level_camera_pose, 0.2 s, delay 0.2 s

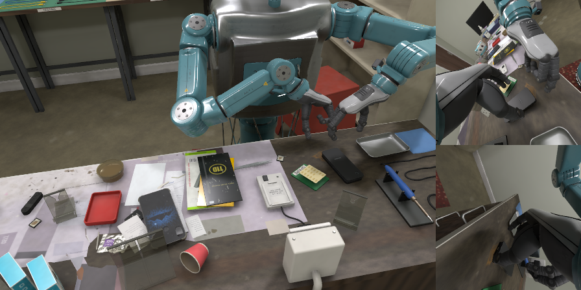R 277 593 768, 16 87 -46, 95 -1 31, 47, tips 15 5 124, 15 89 125, 7 44 74. L 322 547 707, -2 100 0, 95 2 30, 69, tips 15 -5 125, 21 -89 125, 4 -89 125. Base. Camera 646, -3 63 77, 100 5 0
R569648442516587454595499531047t500500500i500500500m500500500 L581637427498600500595502530069t500500500i500500500m500500500 B500500500

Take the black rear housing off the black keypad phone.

R569648442516588455595499531047 L577649422498600499595502531070m500499500
